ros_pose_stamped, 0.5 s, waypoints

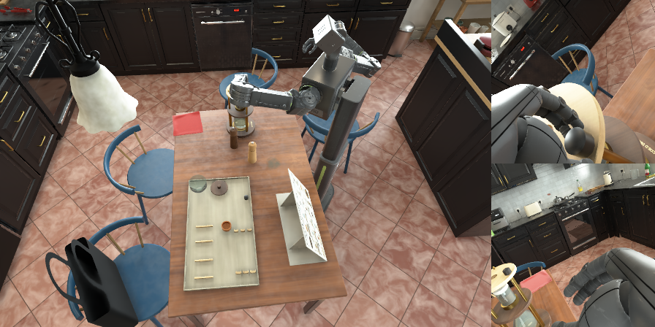R 301 -342 448, 8 86 -50, 100 -9 0, 27, tips 13 20 105, 18 59 106, 3 59 106, -11 60 102, -23 61 92. L 460 105 346, 0 2 -100, -42 91 2, 27, tips 12 -19 104, 20 -59 105, 5 -60 104, -8 -36 47, -18 -35 43. Base. Camera -268 1220 1516, 32 -49 -81, -84 -55 0
right_pose: {position: {x: 0.3007, y: -0.3418, z: 0.4483}, orientation: {x: -0.639, y: -0.586, z: -0.368, w: 0.337}}
right_gripper: {position: 0.0271}
right_thumb: {thumb_x: 0.0126, thumb_y: 0.0195, thumb_z: 0.1046}
right_index: {index_x: 0.0177, index_y: 0.0591, index_z: 0.1057}
right_middle: {middle_x: 0.0030, middle_y: 0.0593, middle_z: 0.1058}
right_ring: {ring_x: -0.0106, ring_y: 0.0598, ring_z: 0.1025}
right_little: {little_x: -0.0231, little_y: 0.0609, little_z: 0.0922}
left_pose: {position: {x: 0.4605, y: 0.1050, z: 0.3462}, orientation: {x: -0.212, y: 0.977, z: 0.008, w: 0.002}}
left_gripper: {position: 0.0275}
left_thumb: {thumb_x: 0.0117, thumb_y: -0.0194, thumb_z: 0.1043}
left_index: {index_x: 0.0204, index_y: -0.0595, index_z: 0.1049}
left_middle: {middle_x: 0.0052, middle_y: -0.0595, middle_z: 0.1041}
left_ring: {ring_x: -0.0084, ring_y: -0.0357, ring_z: 0.0473}
left_little: {little_x: -0.0181, little_y: -0.0348, little_z: 0.0428}
base: {forward: 0.0000, left: 0.0000, turn_left: 0.000}

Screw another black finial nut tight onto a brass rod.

right_pose: {position: {x: 0.3011, y: -0.3419, z: 0.4480}, orientation: {x: -0.639, y: -0.586, z: -0.368, w: 0.337}}
right_thumb: {thumb_x: 0.0125, thumb_y: 0.0195, thumb_z: 0.1046}
right_ring: {ring_x: -0.0106, ring_y: 0.0590, ring_z: 0.1024}
left_pose: {position: {x: 0.4590, y: 0.1035, z: 0.3476}, orientation: {x: -0.626, y: 0.780, z: 0.002, w: 0.001}}
left_gripper: {position: 0.0288}
left_thumb: {thumb_x: 0.0117, thumb_y: -0.0188, thumb_z: 0.1043}
left_index: {index_x: 0.0204, index_y: -0.0599, index_z: 0.1051}
left_middle: {middle_x: 0.0052, middle_y: -0.0595, middle_z: 0.1046}
left_ring: {ring_x: -0.0084, ring_y: -0.0337, ring_z: 0.0525}
left_little: {little_x: -0.0181, little_y: -0.0338, little_z: 0.0458}
base: {forward: -0.0001, left: 0.0001, turn_left: 0.000}
